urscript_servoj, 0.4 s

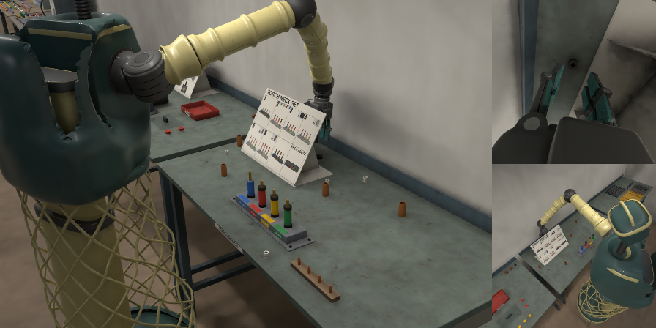R joints 113 35 19 82 134 45 -50, 803 -430 98, -6 3 -100, -89 45 7, 45. Torso joints 834. Base. Camera -1059 -1331 957, 74 51 -43, 55 -84 -5
servoj([1.9715, 0.6031, 0.3374, 1.4292, 2.3399, 0.7879, -0.8643])
rq_move(152)
set_torso([0.834])
set_base([0.000, 0.000, 0.0000])

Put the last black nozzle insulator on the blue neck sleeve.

servoj([1.9239, 0.5922, 0.3372, 1.4052, 2.3471, 0.7530, -0.8736])
set_base([0.000, 0.000, 0.0001])
